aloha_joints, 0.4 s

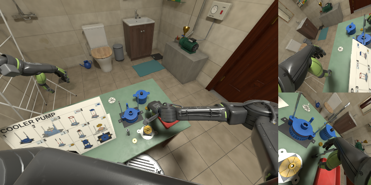R joints 74 28 -108 117 25 -64 71, 408 -14 92, 9 -9 -99, 82 58 2, 54, tips 15 12 124, 24 81 126, 6 81 125, -10 41 64, -22 39 57. L joints 106 108 -86 120 97 -73 -2, 334 448 339, -1 -1 -100, -97 25 0, 60, tips 15 -9 125, 21 -85 126, 4 -84 125, -12 -85 122, -27 -87 109. Torso joints 458. Base. Head 11 50. Camera 97 17 663, 63 12 -77, 19 -98 0
[1.851, 1.888, -1.494, 2.092, 1.694, -1.269, -0.030, 0.63, 0.015, -0.009, 0.125, 0.021, -0.085, 0.126, 0.004, -0.084, 0.125, -0.012, -0.085, 0.122, -0.027, -0.087, 0.109, 1.290, 0.493, -1.881, 2.038, 0.434, -1.120, 1.244, 0.56, 0.015, 0.012, 0.124, 0.024, 0.081, 0.126, 0.006, 0.081, 0.125, -0.010, 0.041, 0.064, -0.022, 0.039, 0.057, 0.458, 0.000, 0.000, 0.000, 0.196, 0.873]

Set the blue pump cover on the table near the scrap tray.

[1.851, 1.888, -1.493, 2.091, 1.694, -1.270, -0.031, 0.63, 0.015, -0.010, 0.125, 0.021, -0.085, 0.126, 0.004, -0.085, 0.125, -0.012, -0.085, 0.122, -0.027, -0.087, 0.109, 1.320, 0.447, -1.847, 2.103, 0.483, -1.222, 1.269, 0.57, 0.015, 0.012, 0.124, 0.024, 0.082, 0.126, 0.006, 0.081, 0.125, -0.010, 0.041, 0.066, -0.021, 0.039, 0.060, 0.458, 0.000, 0.000, 0.000, 0.194, 0.873]
